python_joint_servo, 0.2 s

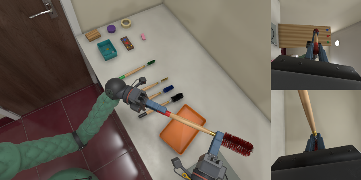R joints 49 29 -39 121 -164 44 -64, 816 -8 405, 82 57 10, -20 12 97, 10. L joints 24 6 6 126 -105 65 52, 717 147 365, 53 -82 21, -24 9 97, 17. Torso joints 586. Camera 529 38 927, 22 36 -91, 89 -45 4
right.servo_j([0.858, 0.505, -0.689, 2.112, -2.854, 0.775, -1.126])
right.gripper.move(0.010)
left.servo_j([0.417, 0.098, 0.108, 2.207, -1.829, 1.136, 0.915])
left.gripper.move(0.017)
torso.move(0.586)

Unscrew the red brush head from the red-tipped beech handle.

right.servo_j([0.765, 0.431, -0.597, 2.102, -2.855, 0.694, -1.243])
right.gripper.move(0.000)
left.servo_j([0.416, 0.086, 0.115, 2.207, -1.834, 1.147, 1.004])
left.gripper.move(0.000)
